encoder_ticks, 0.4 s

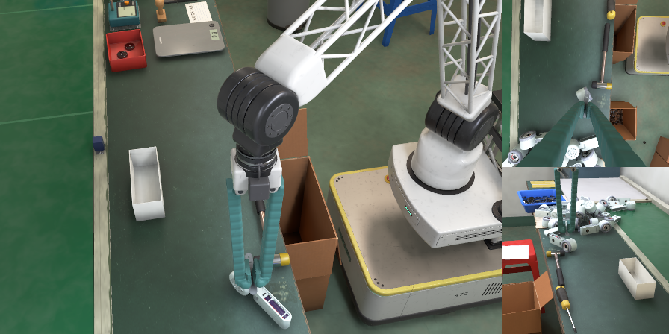R joints -31 21 89 3 67 -55, 753 445 105, 3 7 -100, -100 8 -2, 3. Torso joints 132. Camera 871 995 1034, -14 -66 -74, -98 19 1
1692,2290,3058,2082,2805,1417,3,132

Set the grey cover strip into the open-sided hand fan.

1668,2293,3058,2103,2814,1233,1,132
